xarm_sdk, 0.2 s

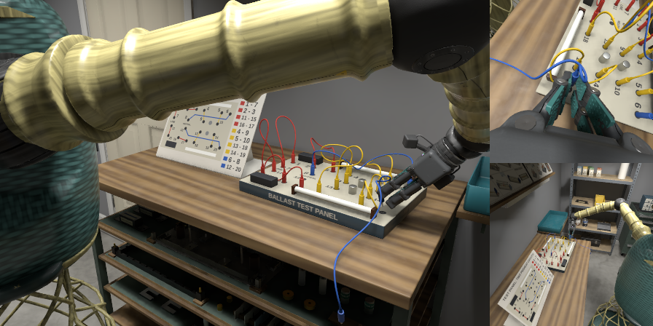R 767 -342 85, -23 61 -76, 94 35 0, 11. Base. Camera 55 -824 441, 51 79 -33, 84 -55 -2
arm.set_servo_cartesian([767.0, -342.3, 84.9, 179.8, -40.7, 110.9])
arm.set_gripper_position(84)
base.move(0.0, 0.0, 0.0)

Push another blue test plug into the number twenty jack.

arm.set_servo_cartesian([770.6, -346.8, 88.3, 179.8, -40.7, 110.9])
arm.set_gripper_position(0)
